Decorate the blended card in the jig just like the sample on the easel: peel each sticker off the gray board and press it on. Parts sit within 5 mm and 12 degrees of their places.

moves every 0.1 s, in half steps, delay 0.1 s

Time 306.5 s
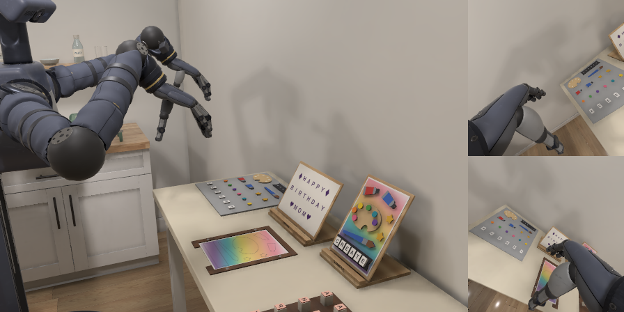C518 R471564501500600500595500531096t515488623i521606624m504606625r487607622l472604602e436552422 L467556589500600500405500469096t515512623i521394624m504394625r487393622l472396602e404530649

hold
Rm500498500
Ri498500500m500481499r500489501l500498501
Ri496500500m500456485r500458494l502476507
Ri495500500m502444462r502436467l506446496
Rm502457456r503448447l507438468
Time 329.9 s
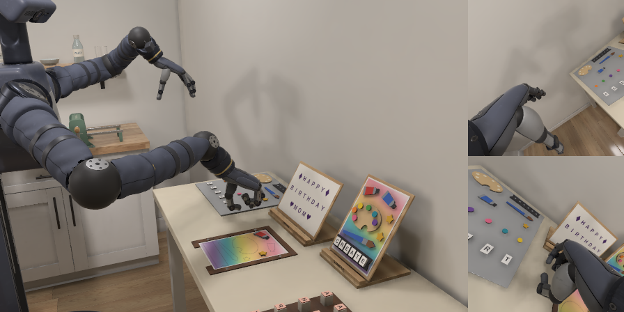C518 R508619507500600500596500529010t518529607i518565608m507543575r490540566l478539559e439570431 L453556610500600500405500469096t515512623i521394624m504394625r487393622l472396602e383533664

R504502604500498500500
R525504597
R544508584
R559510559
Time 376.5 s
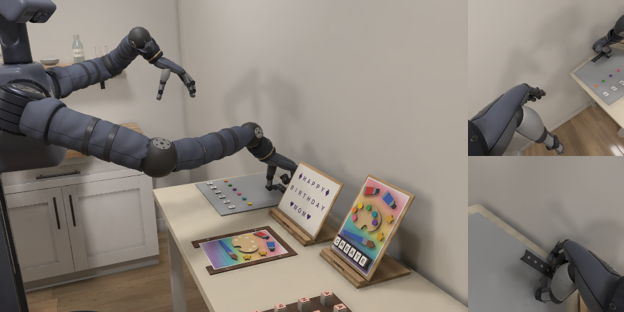C518 R539623550503600501593497536022t517521606i516573608m506543574r490540566l478540559e458574484 L453556610500600500405500469096t515512623i521394624m504394625r487393622l472396602e383533664

R500506500499500498500
hold
R499498498
Rt501504500i501495500
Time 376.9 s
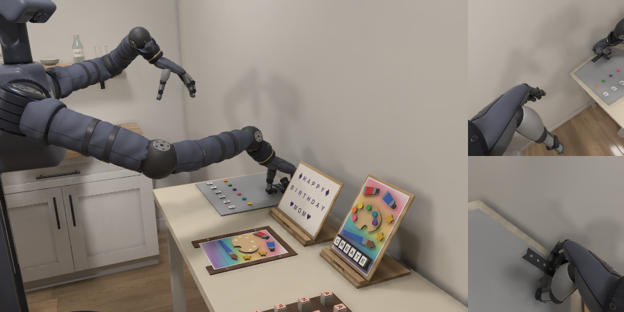C518 R539626551504600501593496536022t517521606i516573608m506543574r490540566l478540559e457575484 L453556610500600500405500469096t515512623i521394624m504394625r487393622l472396602e383533664

R502500499
R503500501i501495500
R503500503t500502500i500501500
Rt500502500
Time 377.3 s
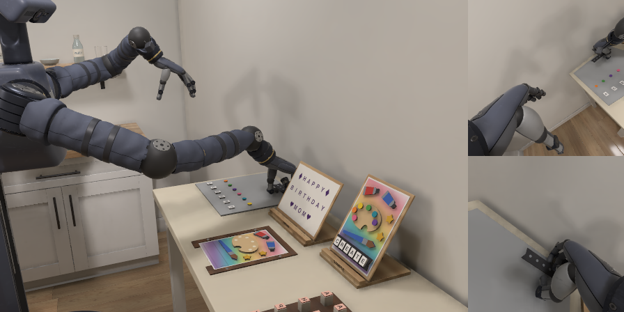C518 R539625550504600501593496536016t517525606i517569608m506543574r490540566l478540559e458575484 L453556610500600500405500469096t515512623i521394624m504394625r487393622l472396602e383533664

Rt500502500
Rt500503500
R502500499t500503500i500500499
Rt500503500
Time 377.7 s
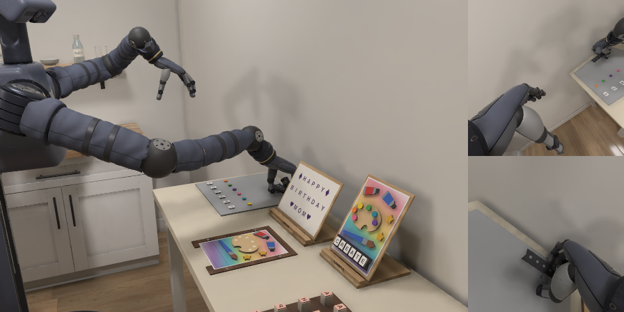C518 R539625551504600501593496536015t517527607i517571608m506543574r490540566l478540559e458575485 L453556610500600500405500469096t515512623i521394624m504394625r487393622l472396602e383533664

R500498500
hold
hold
Rt500501500
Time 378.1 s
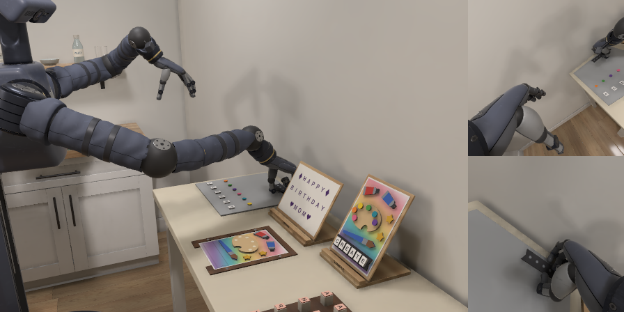C518 R539625551504600501593496536012t517530607i517571607m506543574r490540566l478540559e458575485 L453556610500600500405500469096t515512623i521394624m504394625r487393622l472396602e383533664

Rt500498499i500499500
Rt500500498i500496499m500500498r500500499l501500499
R500492500t501503498i501494498m500500497r500500497l501500497
R497484499i501494498m500500497
R487480494t500497501i500498501m500500502r500500502l500499502
R472484484i500497502r500500503
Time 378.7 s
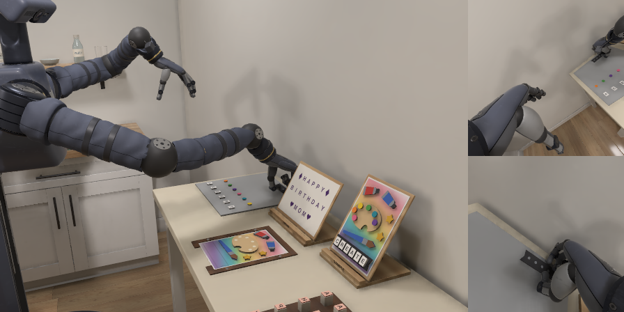C518 R539623550504600501593496536007t518532605i518565606m506543571r490540563l479540556e458574484 L453556610500600500405500469096t515512623i521394624m504394625r487393622l472396602e383533664

R451486472i500497502l500500503
R436488458i500496501e488510418
R425490445i501495500e481508403
R419492432i501495500e473506397
